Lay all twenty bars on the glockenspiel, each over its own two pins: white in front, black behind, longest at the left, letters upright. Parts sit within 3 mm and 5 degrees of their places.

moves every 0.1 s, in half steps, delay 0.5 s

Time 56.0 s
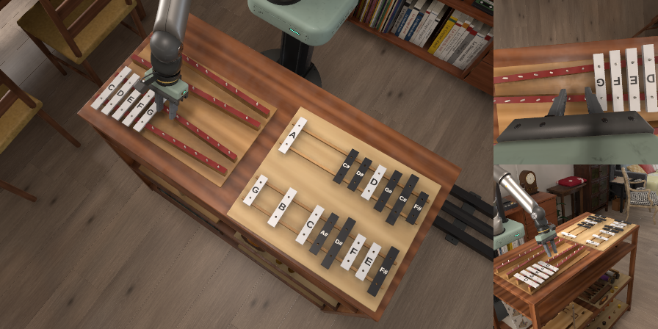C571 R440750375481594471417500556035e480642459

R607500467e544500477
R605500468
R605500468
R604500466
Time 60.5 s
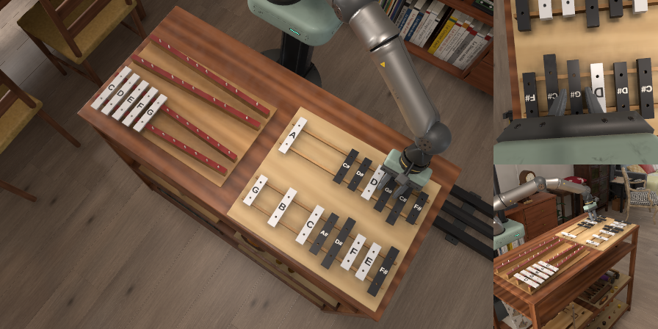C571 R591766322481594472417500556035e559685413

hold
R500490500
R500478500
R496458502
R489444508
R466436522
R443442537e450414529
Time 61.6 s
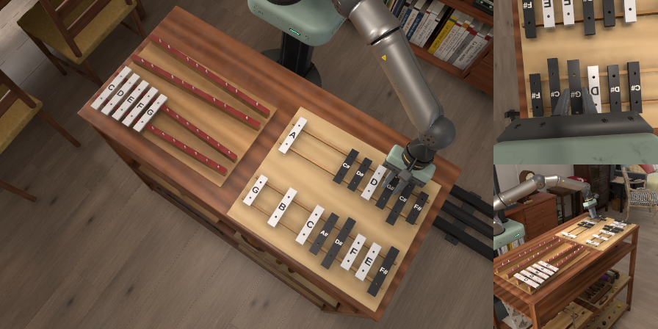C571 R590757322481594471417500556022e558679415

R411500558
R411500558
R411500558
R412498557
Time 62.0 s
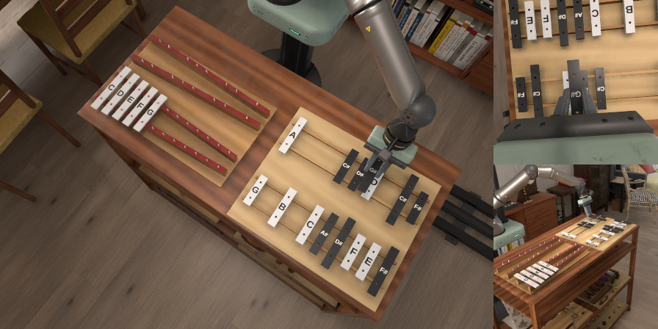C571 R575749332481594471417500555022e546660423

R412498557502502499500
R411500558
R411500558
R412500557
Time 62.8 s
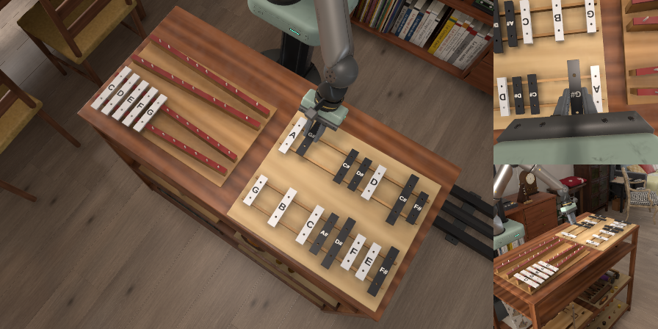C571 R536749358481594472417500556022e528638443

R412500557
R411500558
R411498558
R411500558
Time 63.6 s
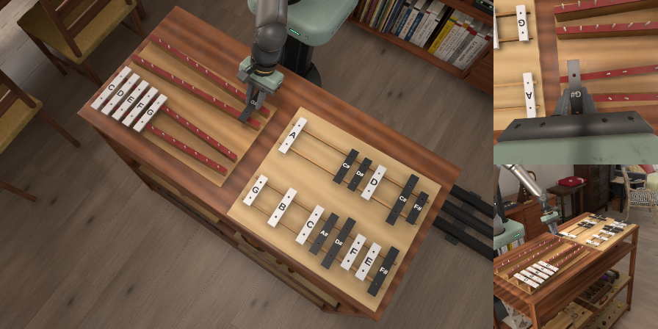C571 R497749384481594472417500556022e515629463

R412502557
R418504554
R435510543
R453514531
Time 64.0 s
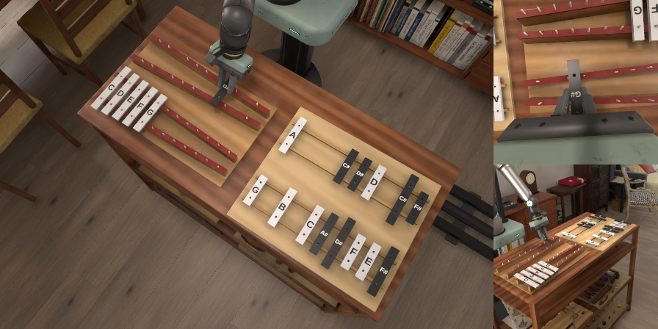C571 R477749397481594472418500557022e509627470

R473516517
R486514507
R495512503498500501500
R498508501
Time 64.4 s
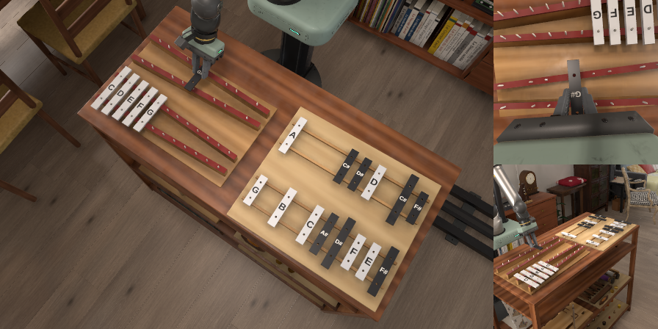C571 R458750409481594472418500557022e502627476

hold
R502502499
hold
hold
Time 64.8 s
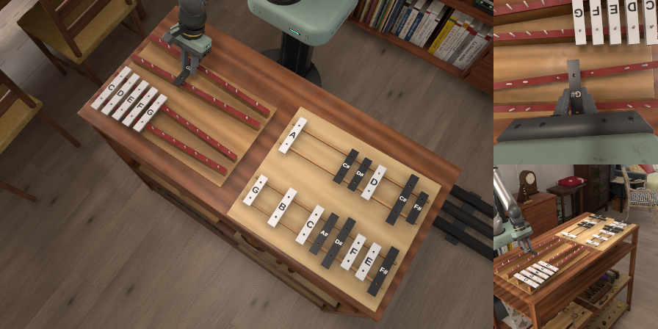C571 R451753414481594472418500557022e496628477

hold
R500502500
R500504500
R499506498502498499500
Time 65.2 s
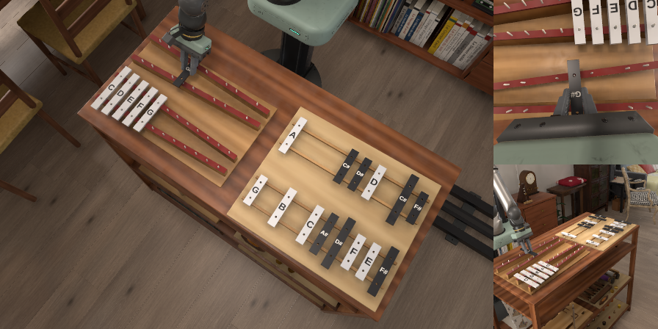C571 R451754414480594472418500557022e496629476

R501506497
R502508499
R500508500
R500510500
R500510500
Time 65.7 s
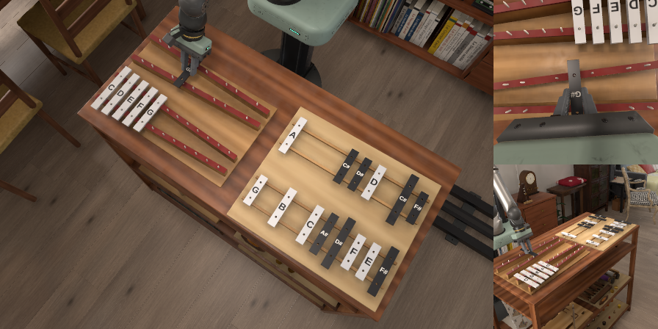C571 R451755414481594472418500557022e495629476

R500510500
R500510500
R500508500
R501504502
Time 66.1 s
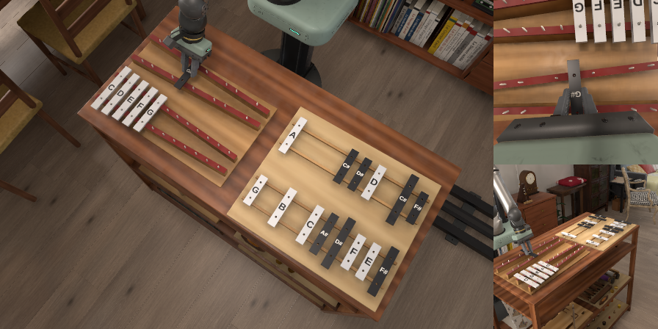C571 R451757413481594472417500556022e494630475

R501502502
hold
hold
R499500498500500500510
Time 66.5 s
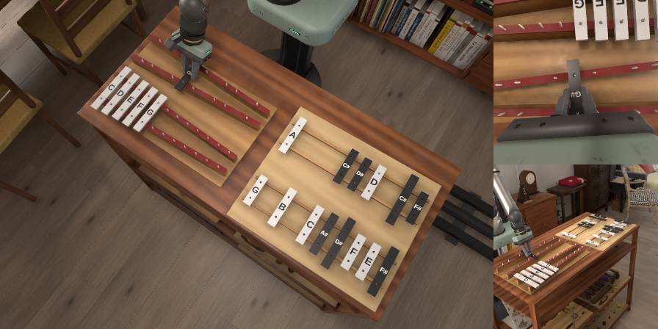C571 R451759413481594472417500556022e493630473

R499500498500500500507
R500500500
hold
R500494500
R500486500
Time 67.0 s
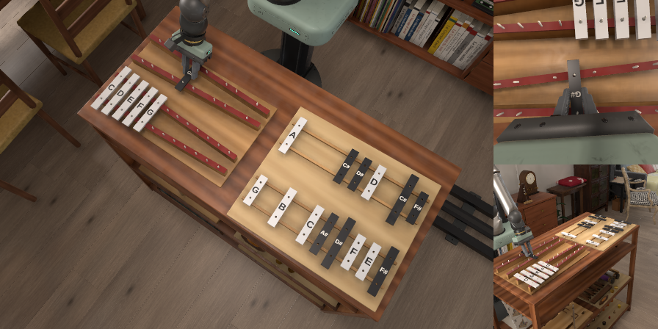C571 R451759413481594472417500556022e493631473

R505474497
R516462492
R535460481500500500506e534486518
R561470466
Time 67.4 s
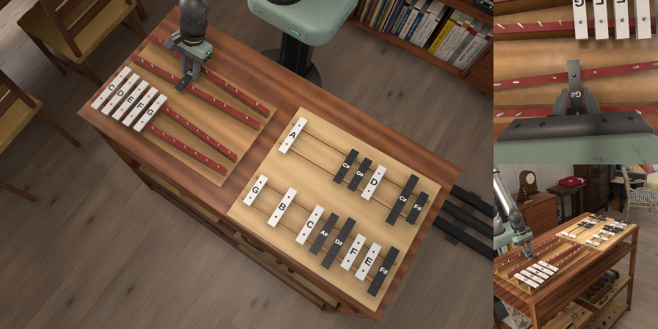C571 R451759413481594472417500556029e492631473

R581484456
R593492449
R595498448
R594500446
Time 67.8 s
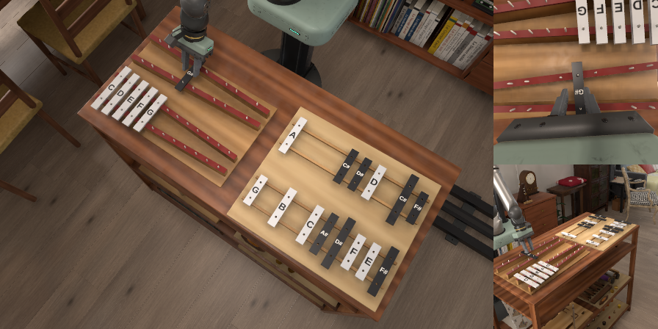C571 R453753412481594472417500556033e496629476

R594500446
R595500448
R593500449
R593500449
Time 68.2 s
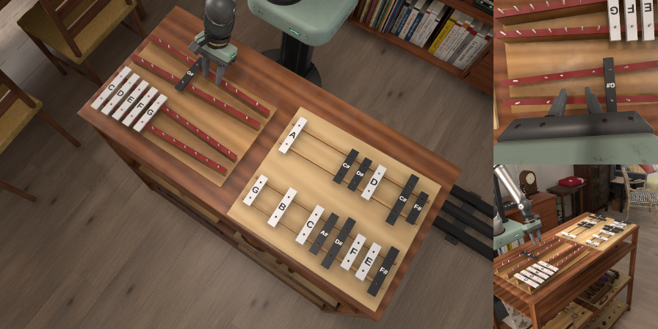C571 R472749402481594472417500556035e506627474

R595502448
R595500448
R595502448
R590506448
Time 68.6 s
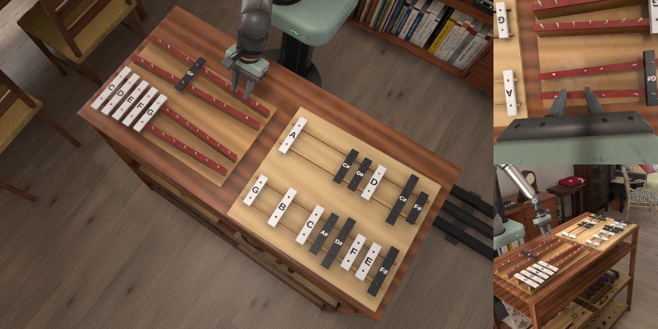C571 R492749391481594472417500556035e513627468

R579512452
R560520460
R536522470
R516520483
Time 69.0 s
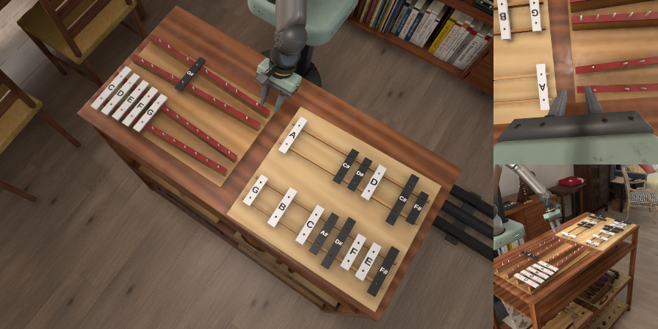C571 R513749379481594472417500556035e520629460

R505514493
R500508496
Re492502497
R498502501
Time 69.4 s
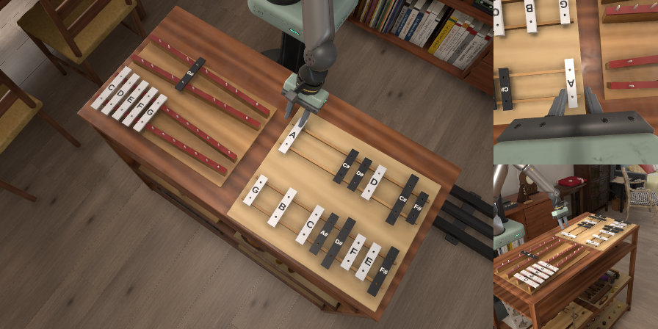C571 R529753369481594472417500556035e526634450

hold
hold
hold
R496508497
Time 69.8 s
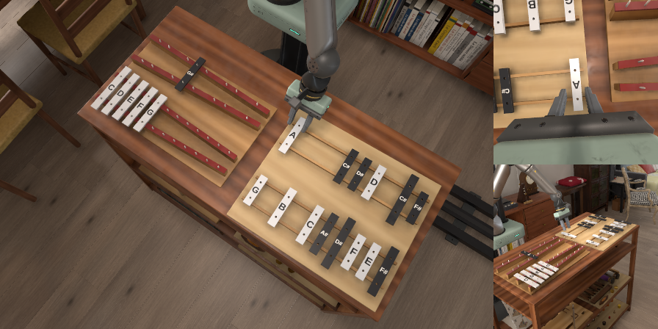C571 R530755367481594472417500556035e527636446

R495516496
R494530492498498501500
R493538490
R493538490
R494528492
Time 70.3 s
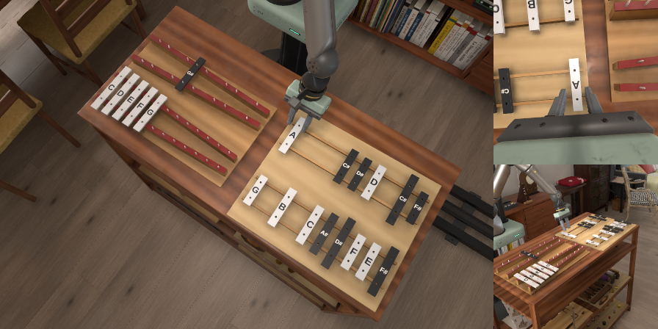C571 R530755367481594472417500556035e526636446

R497516495
R498508496
hold
hold
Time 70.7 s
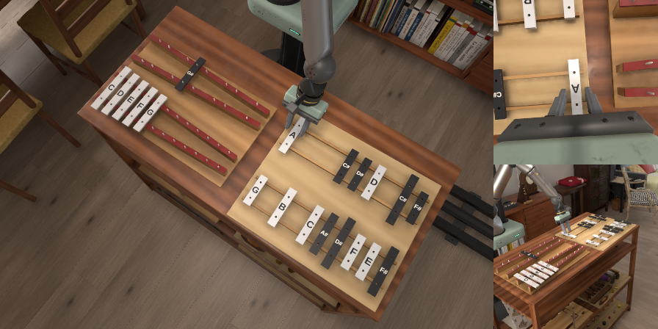C571 R528761366481594471417500555035e527639442

R500500500500500500478
hold
hold
hold
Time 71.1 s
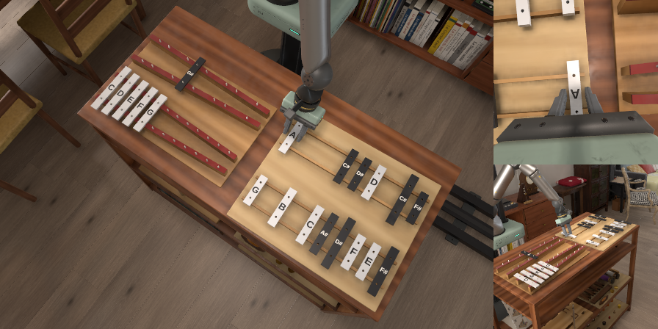C571 R527766365481594471417500555035e528641439

hold
hold
R502490499
R500478500
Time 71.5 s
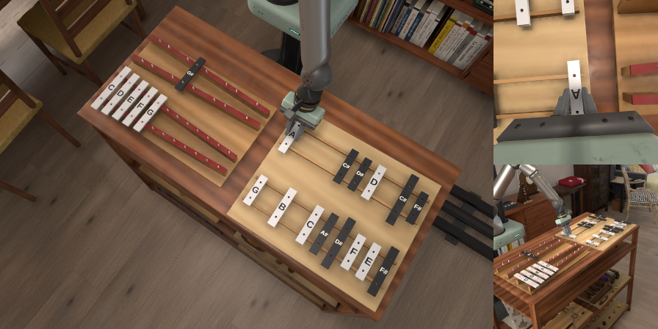C571 R527766365481594471417500555022e528642439

R494460501
R485444501
R462436504
R434442507
R411464511
R401486509
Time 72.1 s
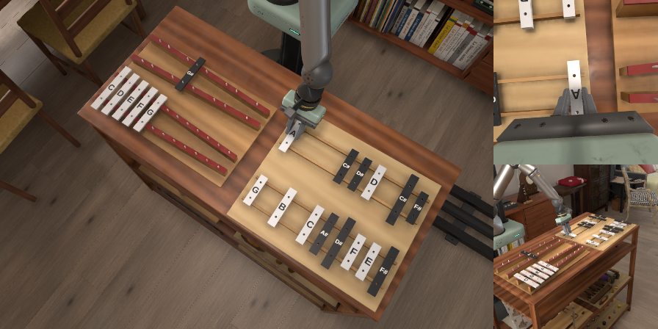C571 R527763365481594471417500555022e527640440

R395498510
R394500513
R396500512
R395500510500502500500
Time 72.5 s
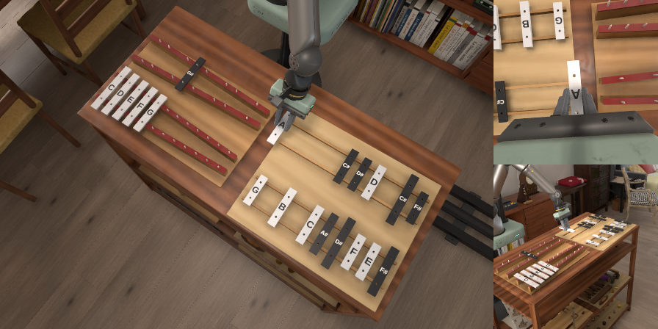C571 R516750366481594471417500555022e521635449

R395500510
R396500512
R396500512e441512513
R396498512e439514514
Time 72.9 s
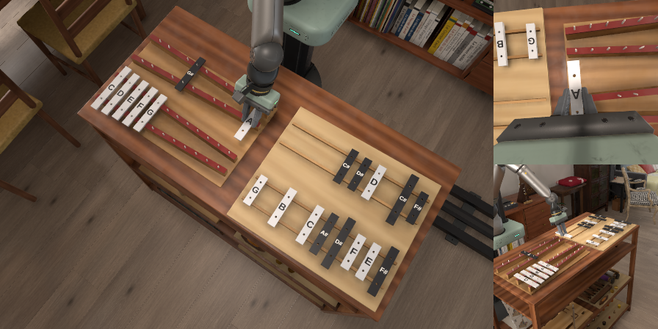C571 R493749368481594471417500555022e511634452

R396500512
R397500511
R397504511
R402506511
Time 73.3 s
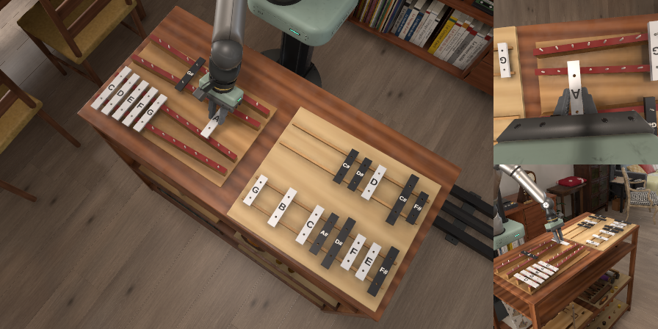C571 R470749371481594472417500556022e500636454

R423510509498502501500
R446514505
R468516503
R483516502
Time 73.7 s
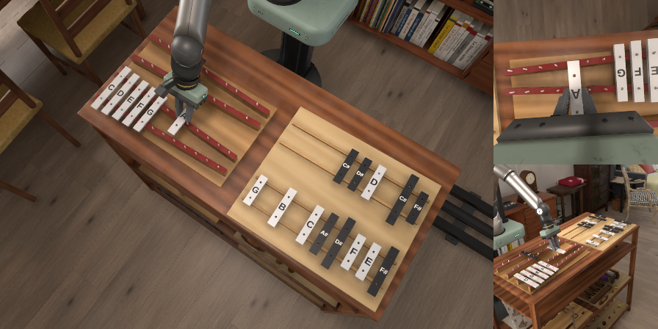C571 R447749373481594472417500556022e487639457

R496512500
R500506500
R500504500
hold
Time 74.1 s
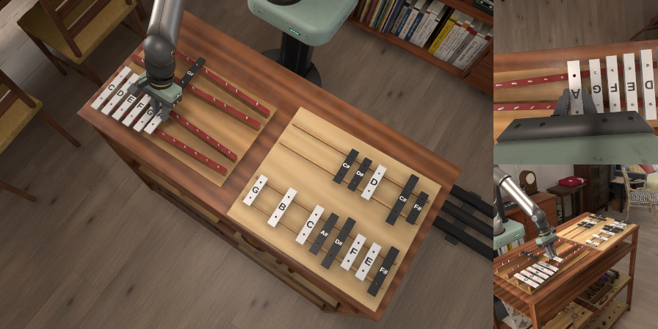C571 R432752375481594471418500557022e478644458

hold
hold
hold
R501502502502498499500
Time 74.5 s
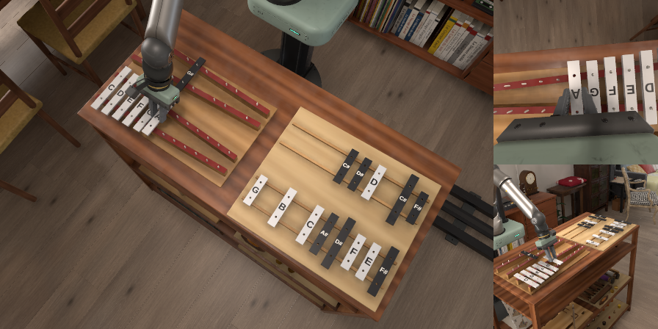C571 R431754375480594471418500557022e476646457

R502504504
hold
R501504502
R501506502
R501510502
R500512500
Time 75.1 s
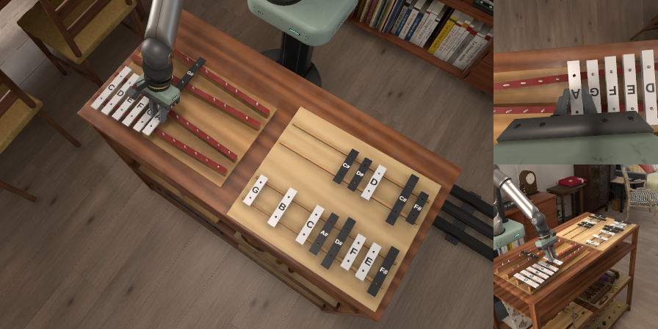C571 R431755375481594472417500556022e476646457

R500512500
R500510500
R500508500
hold
